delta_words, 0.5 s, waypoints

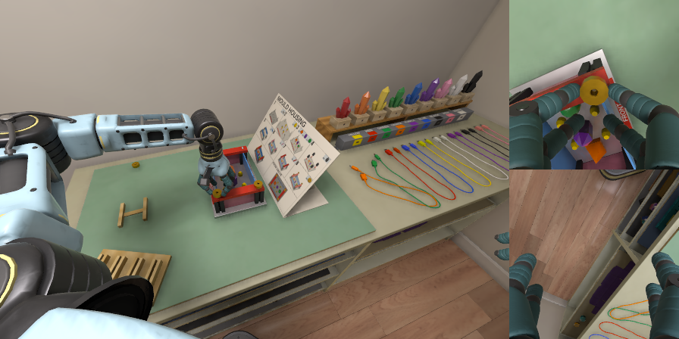R 473 330 104, 0 100 0, -76 0 65, 112, tips 19 -66 131, 19 66 131, -19 66 131, -19 -66 131. L -114 485 404, 0 100 0, -99 0 12, 25, tips 19 20 131, 19 -21 131, -19 -18 130, -19 18 131. Base. Head 27 45. Camera 604, 0 71 71, 100 0 0

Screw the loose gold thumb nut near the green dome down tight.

R right 0 tipaway 0i500500500m500500500r500500500 L right 17 near 14 cw 69 close 17t500489496i500518493m500515495r500486495 B500500500
